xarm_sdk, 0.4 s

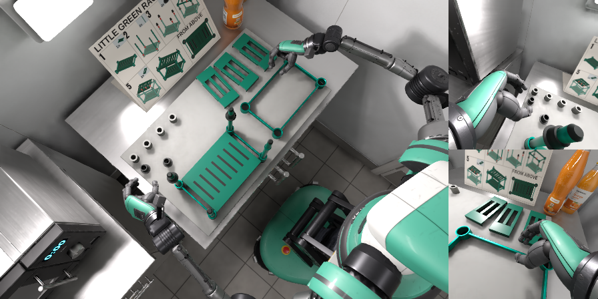R 608 -287 65, 1 44 -90, 100 -1 0, 28, tips 15 26 124, 24 68 125, 6 68 125, -10 41 66, -21 39 59. L 655 323 148, 46 -57 -68, -78 -62 0, 40, tips 15 -19 124, 24 -74 125, 7 -74 126, -10 -40 66, -21 -39 60. Base. Camera 382 273 1069, 17 -20 -97, -76 -65 0
right.set_servo_cartesian([607.9, -287.4, 65.2, 179.9, -25.9, 89.3])
right.set_gripper_position(246)
right.move_thumb(15.1, 25.5, 124.4)
right.move_index(23.7, 68.1, 125.4)
right.move_middle(6.3, 68.4, 125.2)
right.move_ring(-9.7, 40.5, 66.4)
right.move_little(-20.9, 38.8, 59.5)
left.set_servo_cartesian([655.0, 323.1, 148.1, -179.9, -47.0, -51.4])
left.set_gripper_position(352)
left.move_thumb(14.8, -19.3, 124.4)
left.move_index(23.5, -73.9, 125.4)
left.move_middle(6.7, -74.2, 125.7)
left.move_ring(-9.6, -40.1, 65.6)
left.move_little(-21.4, -38.7, 59.8)
base.move(0.0, 0.0, 0.0)

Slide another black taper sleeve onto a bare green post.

right.set_servo_cartesian([607.9, -287.4, 65.3, 179.9, -26.0, 89.3])
right.move_thumb(15.2, 25.3, 124.5)
right.move_index(23.9, 68.0, 124.7)
right.move_middle(6.2, 67.9, 125.4)
right.move_ring(-9.8, 40.7, 66.5)
right.move_little(-20.6, 38.8, 59.5)
left.set_servo_cartesian([708.6, 311.4, 79.7, -180.1, -46.2, -54.3])
left.set_gripper_position(351)
left.move_thumb(14.9, -19.1, 124.4)
left.move_index(23.5, -73.1, 125.4)
left.move_ring(-9.6, -40.5, 65.9)
left.move_little(-21.3, -38.7, 59.8)
base.move(-0.1, -0.1, 0.0)
